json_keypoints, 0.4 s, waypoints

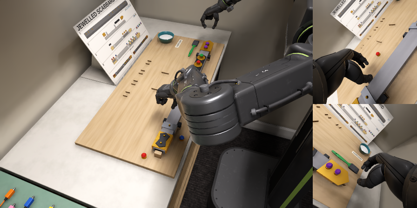R 431 -385 125, 0 0 -100, 100 1 0, 28, tips 12 19 104, 20 59 105, 6 60 105, -9 34 55, -18 33 50. L 449 164 95, 0 -2 -100, -96 30 -1, 28, tips 13 -19 104, 20 -60 105, 5 -59 105, -8 -34 55, -18 -33 50. Base. Camera 237 763 744, 28 -64 -71, -93 -37 -3
{"right": {"points": [431.3, -384.4, 245.5, 407.1, -385.1, 125.5, 455.3, -384.8, 125.5], "thumb": [12.5, 18.9, 104.3], "index": [19.8, 59.2, 105.0], "middle": [5.7, 60.3, 105.3], "ring": [-8.6, 33.5, 55.5], "little": [-18.0, 32.9, 49.9]}, "left": {"points": [448.8, 167.0, 214.6, 426.3, 171.4, 94.4, 472.2, 157.2, 94.9], "thumb": [12.9, -18.9, 104.3], "index": [20.4, -59.8, 105.2], "middle": [4.8, -59.3, 104.9], "ring": [-8.5, -34.0, 55.3], "little": [-17.7, -33.0, 49.6]}, "base": [0.0, 0.0, 0.000]}

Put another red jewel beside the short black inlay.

{"right": {"points": [431.3, -384.3, 245.4, 407.1, -384.9, 125.4, 455.6, -384.6, 125.4], "thumb": [12.4, 19.2, 104.3], "middle": [5.7, 60.9, 105.2], "ring": [-8.6, 33.4, 55.5], "little": [-17.5, 33.2, 49.0]}, "left": {"points": [468.3, 337.6, 209.9, 447.1, 348.7, 89.9, 489.1, 326.0, 89.9], "thumb": [12.7, -18.9, 104.3], "index": [20.4, -59.4, 105.3], "middle": [4.8, -58.6, 104.8], "ring": [-8.6, -34.1, 54.9], "little": [-17.8, -33.1, 49.3]}, "base": [-0.1, -0.1, 0.000]}
